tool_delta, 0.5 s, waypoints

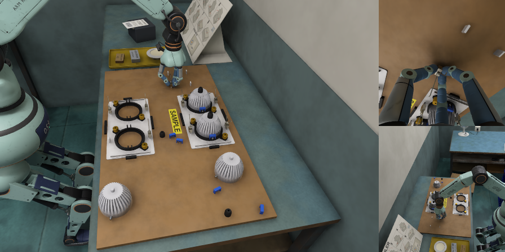R -40 603 889, -1 100 0, 98 1 20, 7, tips 0 -18 147, 7 4 147, -6 4 147. Base. Camera 637, 3 69 73, 100 -4 0

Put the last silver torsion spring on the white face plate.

R494495455500500500493t500504498i497498498m504497497 B500500500
